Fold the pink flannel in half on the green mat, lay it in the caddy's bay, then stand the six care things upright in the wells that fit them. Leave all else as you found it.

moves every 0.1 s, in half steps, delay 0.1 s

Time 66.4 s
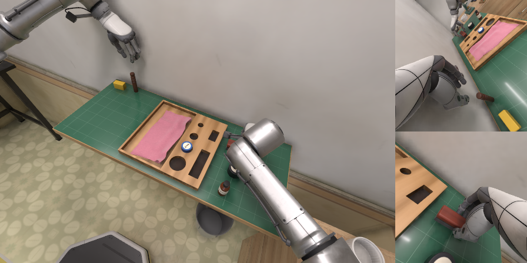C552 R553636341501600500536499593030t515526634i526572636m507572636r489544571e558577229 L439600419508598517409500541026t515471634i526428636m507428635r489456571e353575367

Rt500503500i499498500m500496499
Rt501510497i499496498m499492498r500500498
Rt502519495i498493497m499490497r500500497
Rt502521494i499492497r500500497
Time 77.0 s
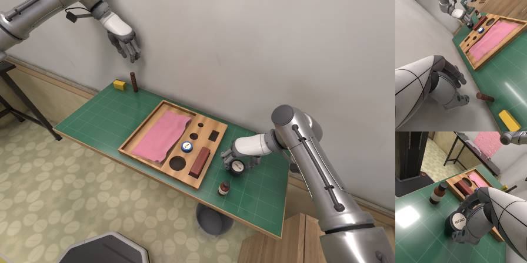C552 R544632320500600500401500516046t513518634i526581635m507580635r489546561e558572234 L439600419508598517409500541026t515471634i526428636m507428635r489456571e352575367

R422444504499478499500t501520496e497478528
R404472506500472500500t501520496
R395490506500468500500t501520496
R394496504500468500500t501520497
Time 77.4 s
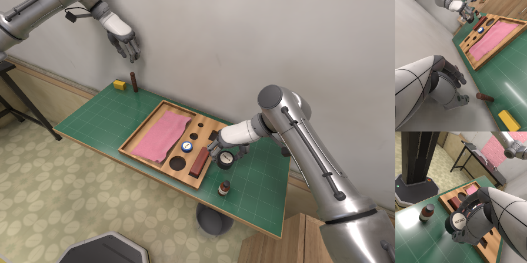C552 R529621321501600501400501501046t513518634i526581635m507580635r489547560e557568237 L439600419508598517409500541026t515471634i526428636m507428635r489456571e353575367

R393498506500470500500t501520497
R394500504499470501500t501520496e483514562
R402510504499472501500t501520496e480518562
R415522503500474503500t501520496e479524558
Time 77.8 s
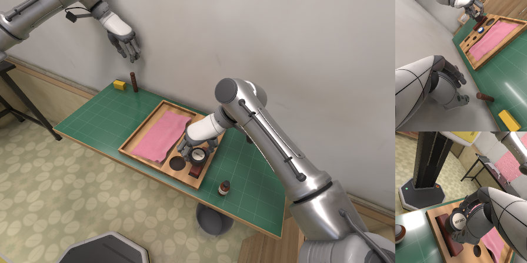C552 R507621322501600500402501478046t513518634i526581635m507580635r489547560e555570248 L439600419508598517409500541026t515471634i526428636m507428635r489456571e353575367

R442532502501484501500t501520496
R472536500500492500500t501520496
R490522499t501520496
R497508497t501520497
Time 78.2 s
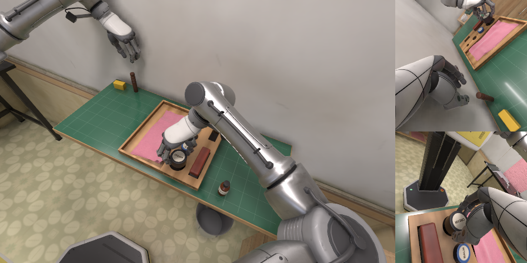C552 R494628323501600500406501465046t513518634i526581635m507580635r489547560e552575256 L439600419508598517409500541026t515471634i526428636m507428635r489456571e353575367

Rt501520497
Rt501520496
Rt501520496
R499502499t501520496
R499506499t501520496
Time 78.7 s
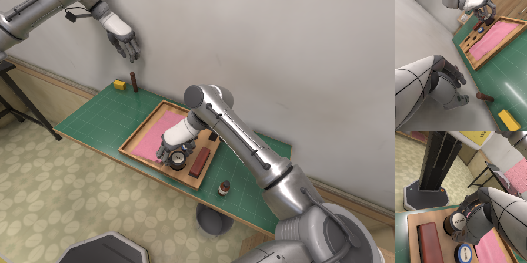C552 R494629323501600500406501465046t513518634i526581635m507580635r489547560e551576257 L439600419508598517409500541026t515471634i526428636m507428635r489456571e352575367

R497508497t501520496
R497510497t501520496
R499510496t501520496
R500510497t501520496
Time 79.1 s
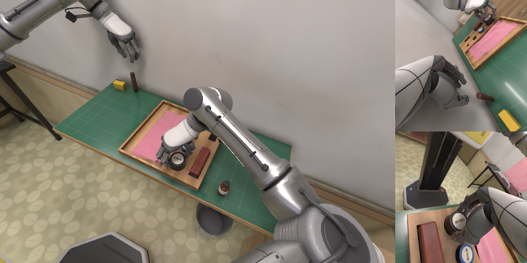C552 R494631323501600500406501465046t513518634i526581635m507580635r489547560e551577257 L439600419508598517409500541026t515471634i526428636m507428635r489456571e352575367

R499510499t501520496
R499510499t501520496
R499506499t501520496m499491498
R499502499t502520496
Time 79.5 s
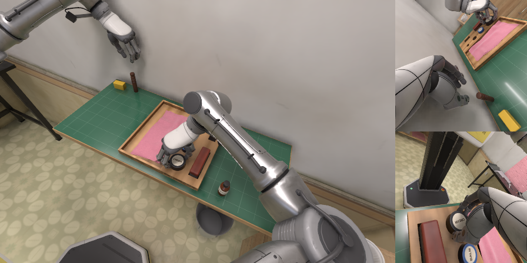C552 R494634323501600500406501465046t513518634i526581635m507580635r489547560e551578256 L439600419508598517409500541026t515471634i526428636m507428635r489456571e352575367

Rt502520496
Rt501520497
Rt501520497
Rt501512498i499494499m500494499
Rt500502500i500499500m500499500
R499496499t500499500i500501500m500501500
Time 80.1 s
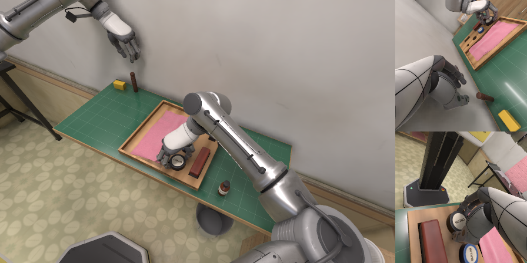C552 R494634323501600500406501465046t513518634i526581635m506580635r489547560e551579256 L439600419508598517409500541026t515471634i526428636m507428635r489456571e352575367

R499492499
R500484497i500501500m500501500
R503470494500502500500t500499500i500501500m500501500
R516454487500506500500t499496500i500504500m500504500
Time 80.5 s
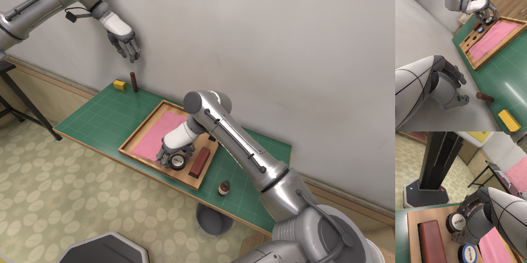C552 R494633323501600500406501465050t513516634i526582635m506582636r489547560e551578256 L439600419508598517409500541026t515471634i526428636m507428635r489456571e353575367

R540444474500516500500t499494500i500508500m500508500r500498504
R562444463501524501500t499496500r500497507
R578458453500530503500r500498508e525458415 Le508500500
R585470449499534501500r500499506
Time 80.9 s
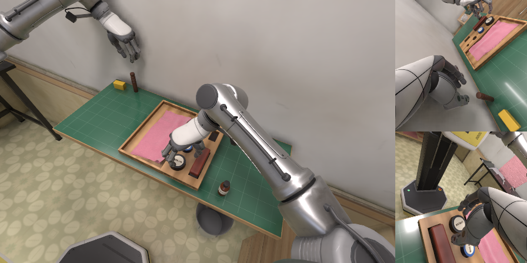C552 R502622319501600501403501475061t512511634i526589636m506589636r489544564e555571247 L439600419508598517409501542026t515471634i526428636m507428635r489456571e352575367

R589476450499536501500r500500504
R588480449500534500500
R583486450499532499500
R571496457499528499500r500500501
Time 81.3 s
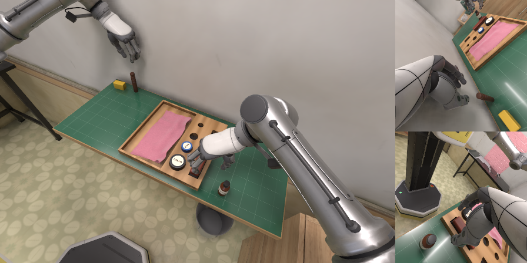C552 R521617308500600501400500501063t512511634i526590635m506590636r489544570e558563225 L439600419508598517409500541026t515471634i526428636m507428635r489456571e353575367

R545510472500520500500
R524518484500510500500
R508512494
hold
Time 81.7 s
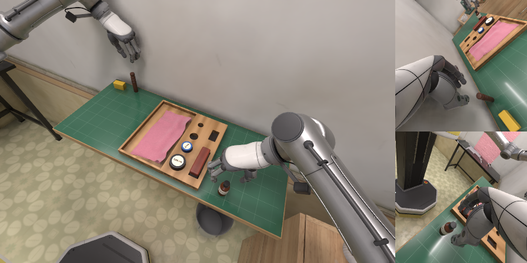C552 R532618301499600501401499516063t512511634i526590635m506590636r489544571e558559214 L439599419508598517409500541026t515471634i526428636m507428635r489456571e353575367

hold
hold
hold
R497518500500502500500i499499500m500499500e501506510
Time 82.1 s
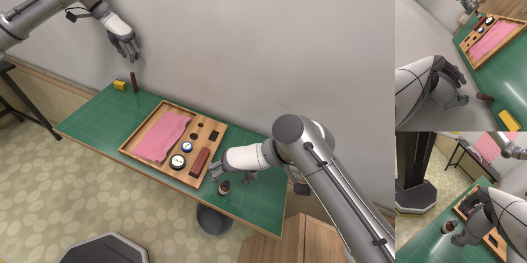C552 R532619301500600500401500516063t512511634i526590635m506590636r489544571e558559214 L439600419508598517409500541026t515471634i526428636m507428635r489456571e353575367

R496538501t501504500i499495500m500495500e501514510
R494552500e503526514
R496554499499500499500t501504500i500495500m500495500e503530514
R497548497t501504500i500495500m500496500e501526510
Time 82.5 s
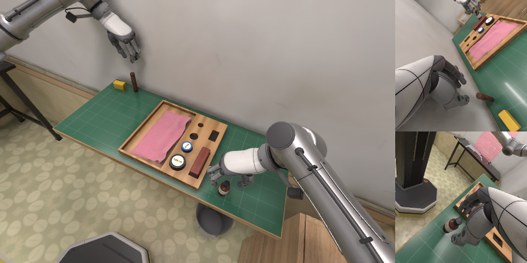C552 R532626301499600500401499517056t513514634i525587635m506586636r489544571e558562215 L439600419508598517409500541026t515471634i526428636m507428635r489456571e353575367

R499538499t501504500e501520513
R499520499t501504500
R499504499i500498500m500498500
Rt500508499i500495499m500495499r500500498
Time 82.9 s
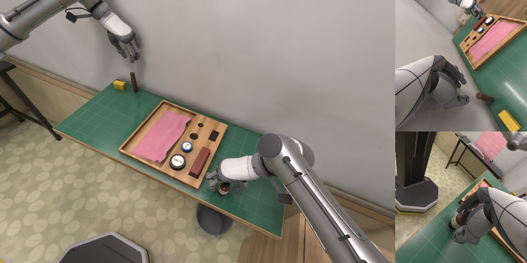C552 R532635301500600499402500517048t513518634i525582636m506582636r489544571e558565216 L439600419508598517409500541026t515471634i526428636m507428635r489456571e353575367

Rt500501500i500499500m500499500r500499500
Rt500501500i500499500m500499500r500500501
Rt500501500i500497500m500497500r500500501
Rt501504500i500495500m500495500
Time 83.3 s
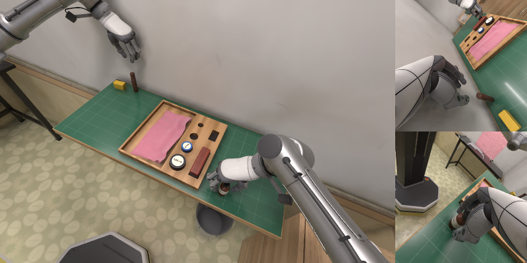C552 R532635301500600500401500517042t514522634i525579635m506580635r489543571e558565216 L439600419508598517409500541026t515471634i526428636m507428635r489456571e353575367

Rm500495500
Rt501504500i500496500m500495500
Rt501503500i500496500m500495500
Rt501503500i500496500m500495500
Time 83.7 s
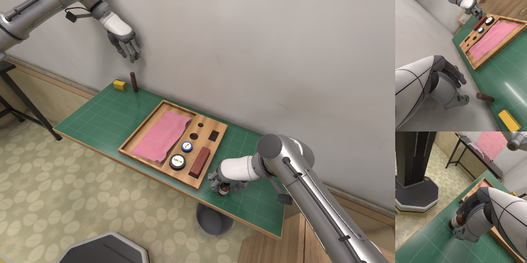C552 R532635301500600500401500517031t515526634i525574635m506573635r489543571e558565216 L439600419508598517409500541026t515471634i526428636m507428635r489456571e353575367

Rt501503500i500496500m500495500
Rt501504500i500495500m500495500
Rt500499500i500498500m501500500
Rt500506499i500498499m500497499r500500499
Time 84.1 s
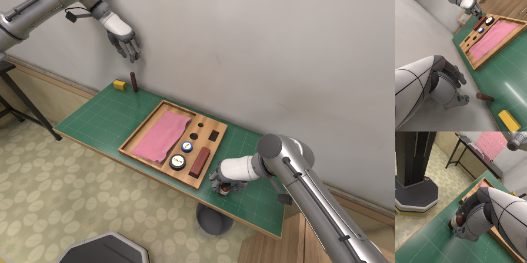C552 R532635301500600500401500517025t515528634i525570636m506569636r489543571e558565216 L439600419508598517409500541026t515471634i526428636m507428635r489456571e353575367

Rt501513497i499495498m500494497r500500497
Rt502519494i499492497m499491496r500500497
Rt501518495r500500497
Rt501518495i499491497m500491496r500500497
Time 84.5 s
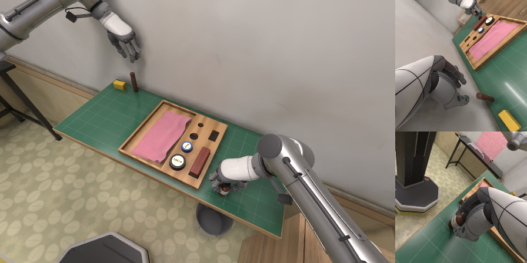C552 R532635301500600500401500517022t515530634i526569635m506568635r489543568e558565216 L439600419508598517409500541026t515471634i526428636m507428635r489456571e353575367

Rt501517496i499491498r500500497
Rt501517496m500491497r500500497
R497492500t501517495r500501497
R497472500t501517495r500501497
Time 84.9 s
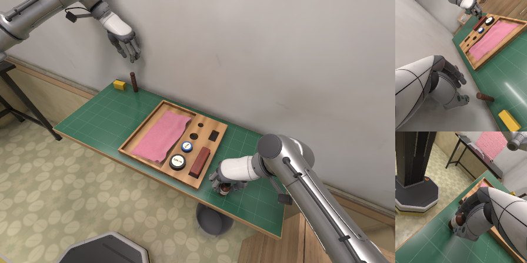C552 R532635301500600499401500517022t515530634i526569635m507568635r489544565e558565216 L439600419508598517409500541026t515471634i526428636m507428635r489456571e353575367

R496450501t501517495r500501497
R490426513t501517495
R483416531t501517495r500501498
R470436558t501517495
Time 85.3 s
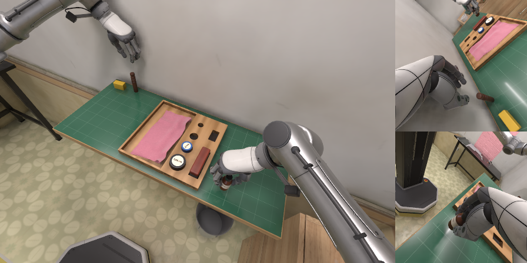C552 R531623303500600500401500517022t515530634i526569635m507568635r489545561e558562216 L439599419508598517409500541026t515471634i526428636m507428635r489456571e353575367

R459462581t501517495i498491497r500502499
R455482593t501517495e493522598
R454492595t501517495e490522603
R452498593t501517495e483522602
